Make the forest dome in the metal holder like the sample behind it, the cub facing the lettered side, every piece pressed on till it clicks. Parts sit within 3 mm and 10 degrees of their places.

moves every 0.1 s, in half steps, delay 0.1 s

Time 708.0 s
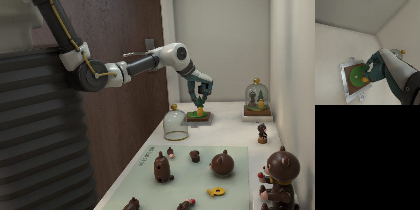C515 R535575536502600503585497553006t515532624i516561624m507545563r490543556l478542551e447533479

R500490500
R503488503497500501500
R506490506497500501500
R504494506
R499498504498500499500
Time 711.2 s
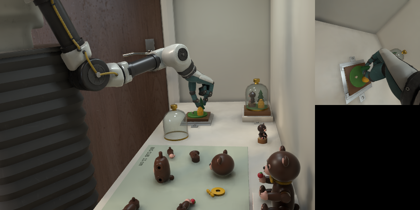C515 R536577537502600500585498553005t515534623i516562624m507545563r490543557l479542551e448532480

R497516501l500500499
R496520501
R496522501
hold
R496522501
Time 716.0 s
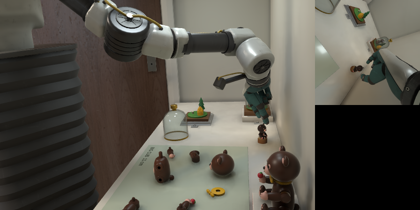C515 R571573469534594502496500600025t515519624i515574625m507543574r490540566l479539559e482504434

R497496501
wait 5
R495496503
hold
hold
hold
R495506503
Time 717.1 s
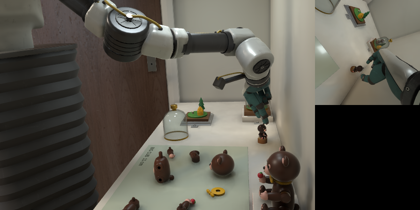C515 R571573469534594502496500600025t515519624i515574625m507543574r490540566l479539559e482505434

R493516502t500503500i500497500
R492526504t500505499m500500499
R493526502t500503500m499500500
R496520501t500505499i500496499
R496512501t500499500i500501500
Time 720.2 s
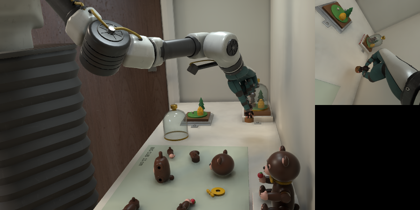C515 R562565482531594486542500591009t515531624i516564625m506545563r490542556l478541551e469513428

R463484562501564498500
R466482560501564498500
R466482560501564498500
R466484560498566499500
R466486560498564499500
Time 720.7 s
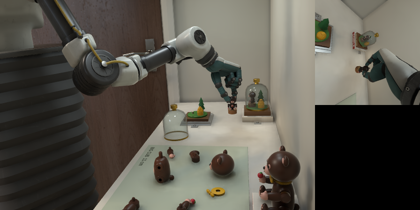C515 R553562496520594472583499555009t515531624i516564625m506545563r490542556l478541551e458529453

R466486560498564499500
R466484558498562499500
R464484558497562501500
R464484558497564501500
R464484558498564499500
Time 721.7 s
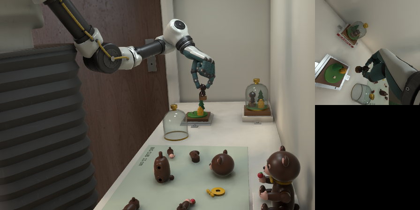C515 R535556525484594469587499452009t515531624i516564625m506545563r490542556l478541551e456520505

R466510552500558500500
R470534547500554500500
R474552534500542500500
R483556520500526500500
R491548508
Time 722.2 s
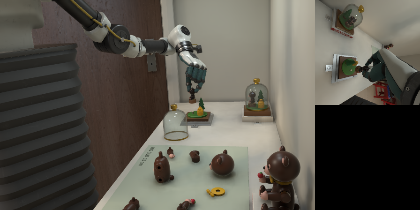C515 R528565535473594477562499422009t515531624i516564625m506545563r490542556l478541551e463508516

R496530501
R496514499
hold
R497498501
hold
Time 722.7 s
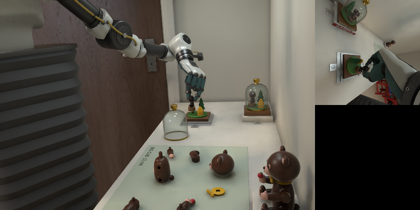C515 R528570535473594478561499421009t515531624i516564625m506545563r490542556l478541551e464506517

hold
hold
R500498500501504503500
R502502501500508506500
R504502501
R500506500
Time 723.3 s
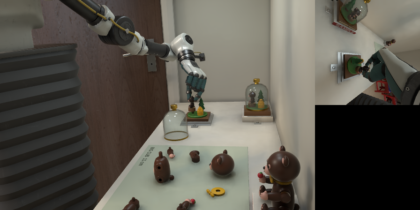C515 R528570536469593479558501419009t515531624i516564625m506545563r490542556l478541551e468501519

R496508499
R496508499
R494508498
hold
hold
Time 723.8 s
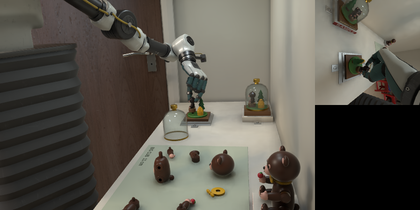C515 R529571536470593479558501419009t514531624i516564625m506545563r490542556l478541551e469499520

hold
R495498496
R495492496t504515495i502486496r500501499
R495490496503500499500
hold
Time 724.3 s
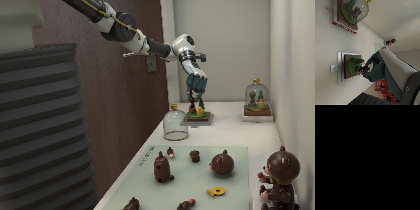C515 R529571536469593479558501419009t516531624i516564625m506545563r490542556l478541551e468500519

hold
R496496501501500498500
R496500501
R496504501t500514496
R498506499
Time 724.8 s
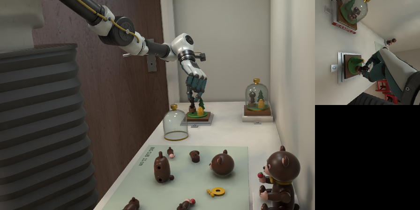C515 R528571536470593480558501419008t517532624i515564625m506545563r490543556l478541551e466503517

R498508499
hold
hold
hold
R496498499
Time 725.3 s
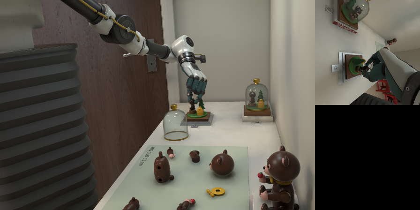C515 R528572536470593480558501419008t516531624i515564625m506545563r490543556l478541551e467502518

hold
hold
R496500499
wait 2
R496500499t501511497i502489497
R496502499t500504499i500496499
Rt500499500i500501500
Rt500497500i500503500
Rt500495500i500505500
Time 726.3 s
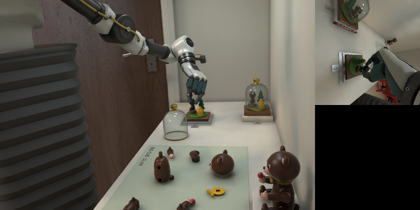C515 R528573536471594480558501419010t515530624i515565625m506545563r490543556l478541551e467502518

Rt500492500i500506500m500499505r500500503l500500503
Rt500494500i500504500m500498507r500499504l500499503
Rm500498507r500498507l501498506
Rm500500506r500499504
R497494501m500500505r500501503l500500503
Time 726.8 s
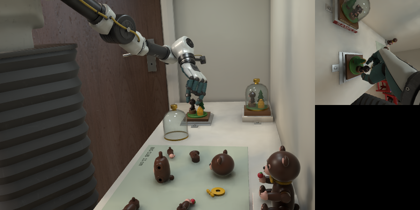C515 R528573535470593480558501419020t515522624i515572625m506543570r490541562l479540556e467502518

R497492501r500500502l500500502
Rr500500502
R496496499
Rr500499501l501500501
Rr500499501
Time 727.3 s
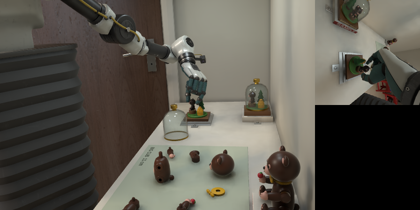C515 R528573536470593480558501419020t515522624i515572625m507543574r490541565l478539559e467502518

R498490499502502501500
R498478499503502503500r500500501
R498470499505502504500
R496468501505502504500
R491472508505504504500
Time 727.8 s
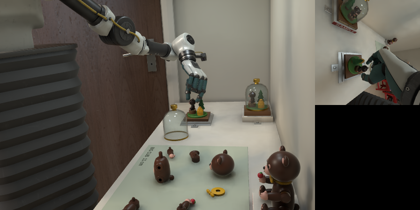C515 R528570536468593483557505418021t515522624i515572625m507543574r490541566l479539559e466505516

R484480516508504507500
R481490519508504507500
R481496519
R485502514502502501500
R491508508
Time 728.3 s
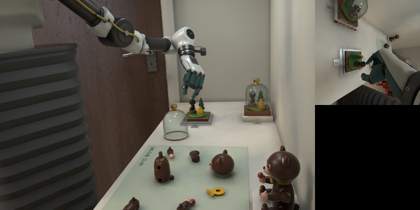C515 R525567539464593489555511417021t515522624i515572625m507543574r490541566l479539559e466504517

R496512501
R496516499
R496522499
R494528500
R493532502i501501501
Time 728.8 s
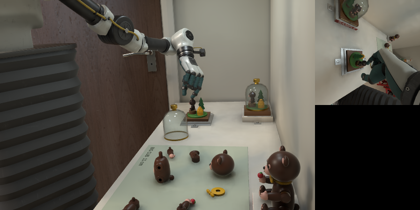C515 R525568540465593488554510416020t515522624i514570624m507543574r490541566l479539559e467502519

Ri501502502
R493520502i501503502
R493498502
R493488502
R494488500i501503501
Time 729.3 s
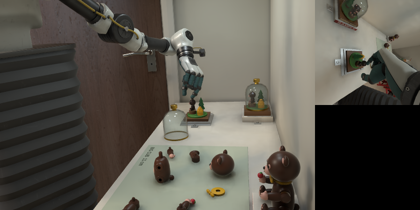C515 R525568540466593488554509417020t515522624i515570625m507543574r490541566l479539559e466502518

hold
Ri500499500
hold
Ri499498499
hold
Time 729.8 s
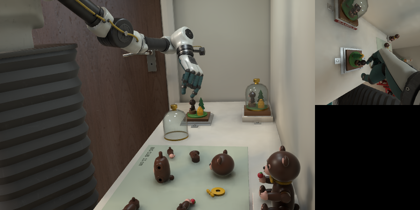C515 R524567540464593489554511417020t515522624i515571626m507543574r490541566l479539559e465505517

R499498502
hold
hold
hold
R496482492501494498500t500499500i500502500
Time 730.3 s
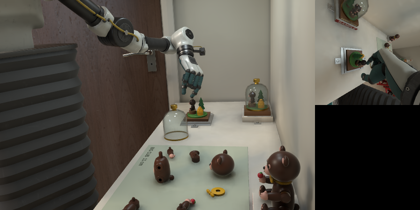C515 R525567540464593489554511417020t515522624i515571625m507543574r490541566l479539559e465504518

R494468486503488497500
R490460474504480493500
R487460462505474491500
R484464451507470492500
R484466446507466490500
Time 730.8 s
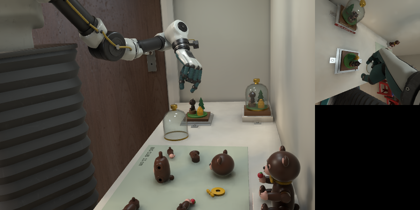C515 R523559533471595488568511428022t515521624i515573625m507543574r490541566l479539559e455517509

R483468442507464490500
R481470441510462489500
R481470441510462489500
R479472441509462490500
R479472441509464490500
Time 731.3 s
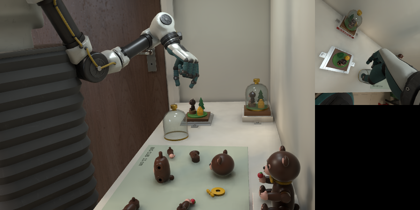C515 R520553520483598488587510451022t515521624i515573625m507543574r490541566l479539559e445528498

R477474440509464490500
R474476437509464490500
R472478436509464490500
R470484436511464491500
R469492440511464491500
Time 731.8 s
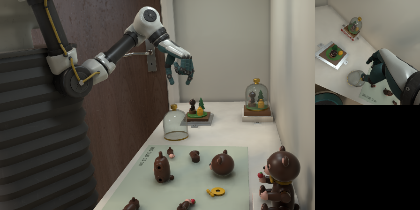C515 R514548503495600494599504485022t515521624i515573625m507543574r490541566l479539559e433536472

R472514449509468490500
R475538460509472492500
R481552481505484497500
R489550496504492499500
R496536507
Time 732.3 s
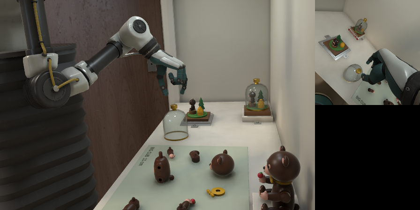C515 R509556495500600500600500504022t515521624i515573625m507543574r490541566l479539559e425535448

R498522506500500500500
hold
hold
R499498502
hold
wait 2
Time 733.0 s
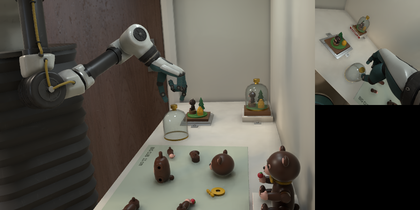C515 R509559495500600500600500504022t515521624i515573625m507543574r490541566l479539559e424535448

hold
R501498504
hold
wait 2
R499508504
R499518504t500503500i500496500
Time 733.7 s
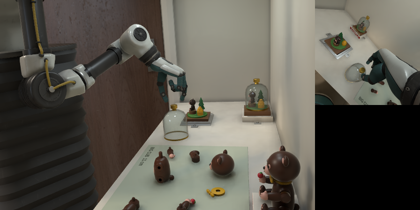C515 R509560496500600500600500504022t515521624i515573625m507543574r490541566l479539559e424535448

R499526504t500504500r500500499
R499524502t500503500i500497500r500499500
R499520502t500504499i500496499
R499512502t500499500i500499500
Rt500504499i500495499m500500499r500500499l500500499
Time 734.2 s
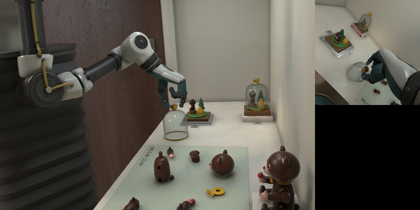C515 R509566496500600500600500504015t515526624i515568625m507543574r490540566l479539559e422535448

R499500502t501510498i502490498m500500497r500500497l500500497
Rt500499501i500502501m500501500r500501500l500499500
Rt499497501i499502501l500500501
Rt500501500i500498500
Rt501510498i501489497m500500498r500500498l500501498
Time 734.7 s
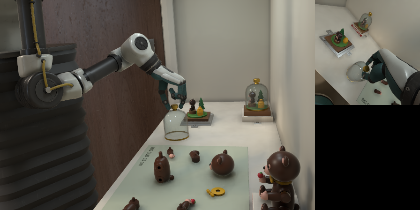C515 R509566496500600500600500504014t515526624i515567625m507544573r490540565l479539559e422535448

Rt501516496i502485495m500500497r500500497l501500497
Rt500499500i500502500m500500501r500500501l500500501
Rt500504499i500496499m500500501r500500501l500500501
Rt501510498i501490498m500500498r500501498l500500499
Rt501513496i502487496r500500497
Rt501513496i502487496m500500497r500500497l501501497
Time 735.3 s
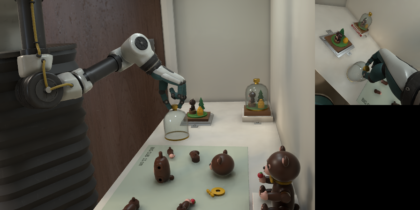C515 R509566496500600500600500504008t515530624i516562625m507544570r490541563l479539557e422535448

Rt501514496i502486496m500500497r500500497
Ri502487496m500500497l501501498
Rm500500497r500500497l500500498
hold
R499496502m500500497r500501497l500500498
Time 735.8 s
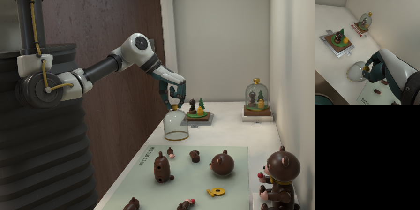C515 R509566496500600500600500504007t515531624i516562625m507544566r490541559l479540554e422535448

R499480502t501509498i501492498l500501498
R501460504t500505499i500495499m500500497
R504436514500496500500m500501499r499501499
R511424525498492499500
R523420545499484497500t501507499i501493498
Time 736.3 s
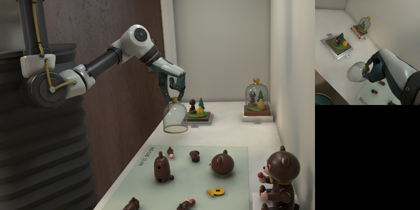C515 R510558497500600500600500506009t515530624i515563625m507545563r490542557l478541552e424536449

R532428563496476499500t501509498i501491497
R542440579496470499500t501510497i502490496
R546454586497468497500t501512496i502488496m500500499r500501499
R548466591499466497500t501513496i502487496
R548470591499464496500t501514496
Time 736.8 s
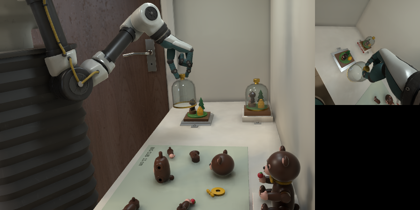C515 R519543514502600498596499528008t515531624i516562625m507545563r490543556l478541552e437536468

R546476586497466495500i502486496l500500499
R540484578497470495500
R530498564499476497500
R521512545501482498500
R509516524
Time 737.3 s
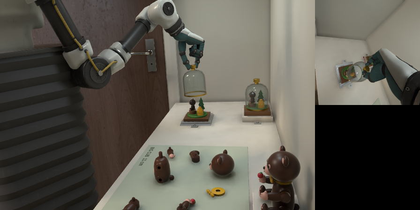C515 R530541533505600497585497552008t515531624i515562625m507545562r490543556l478541551e449531485

R502512507
hold
hold
hold
hold
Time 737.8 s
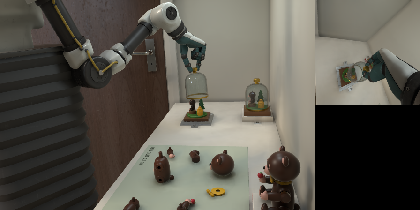C515 R531543534506600498584497553008t515531624i515562625m507545562r490543556l478541551e448531485

hold
hold
hold
R496496499
hold
hold
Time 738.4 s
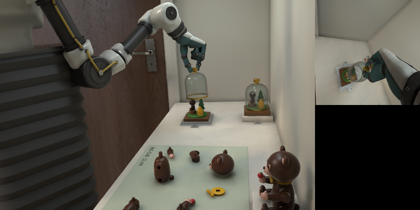C515 R531543534506600498585497553008t515531624i515562625m507545562r490543556l478541551e448531484

hold
R497504501502500501500
R496512501503500503500
R496522499
R498526499501500503500
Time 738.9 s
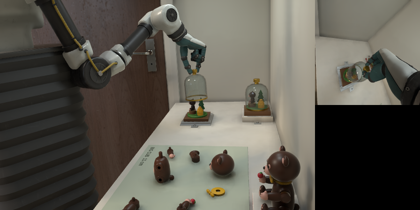C515 R530545534504600499585497553008t515531624i515562625m507545562r490543556l478541551e448532483

R498536499502500501500
R497540501
R497542501
R497536501
R497530501
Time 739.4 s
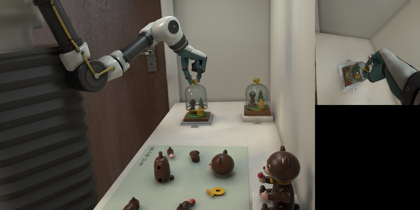C515 R531555534504600500585497553008t515531624i515562625m507545562r490543556l478541551e446533481

R498524499
R498516499
R498508499
R497502501
hold
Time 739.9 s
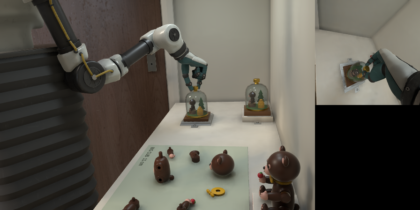C515 R531560534504600500585497553008t515531624i515562625m507545562r490543556l478541551e444533479

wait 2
R497502501t502523492i504477491m499500501r500500501l501500501
R497508501t503533486i506468484
R497510501t504533485
R496514499t505533485i507467483r500500499
R496518499t504533485l500500499
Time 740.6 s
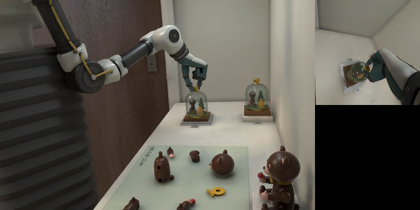C515 R531561534504600500585496553006t515533623i516561625m506545563r490543557l479541552e444534479

R496522499
R496526499
R496530499
R496530499
hold
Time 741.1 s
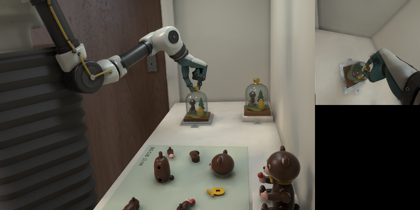C515 R531561534505600501585495553005t514533623i515562625m506545563r490543556l478541551e444534479

hold
R496512499t502517494i503482494
R496500499t500501500i500499500
R498498499t500498500i500502500
Rt500496500i500503500
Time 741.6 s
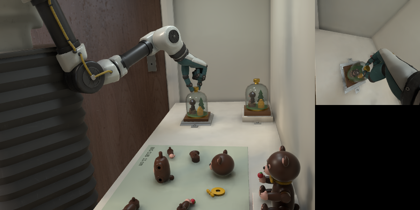C515 R531561534504600500585497553009t514531624i515564625m506545563r490543556l478541551e444534479

Rt500494500i500505500m500500502r500499502l500499501
Rt501493500i500506500m500499505r500497503l501498505
Rt501496501i500503500m500499504r500498506
R496488501t501489501i500510500m500498505r500499504
R492476499t500485500i499515500m500499504l500500502
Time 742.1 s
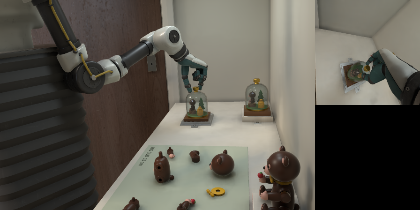C515 R530561534504600500585497553020t515522624i515571625m506543568r490540561l479539555e444534479

R484460497t500487500i500513500m500500506r500500502l500500502
R474448496i500507500
R463440492r500500502l500500502
R457440490r500500502
R458446488r500500502l500500502
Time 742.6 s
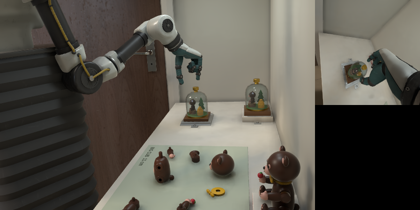C515 R525551533504600500585497553040t515509624i515584625m506543574r490540563l478539558e442534480

R465456493r500500502
R475468494r500500502l501500501
R484480497
R490490499
hold
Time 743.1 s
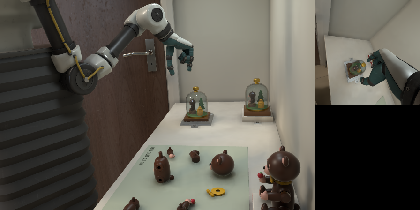C515 R519543531504600500585497553040t515509624i515584625m506543574r490540566l479539560e438534482

hold
hold
hold
hold
hold
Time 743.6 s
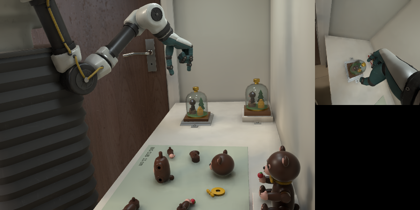C515 R518543531504600500585497553040t515509624i515584625m506543574r490540566l479539560e438534483

hold
hold
hold
hold
hold
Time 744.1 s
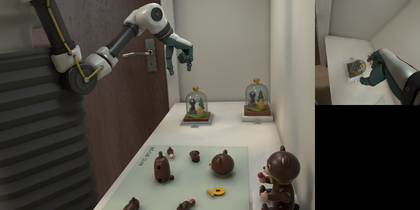C515 R518543531504600500585497553040t515509624i515584625m506543574r490540566l479539560e438534483

done
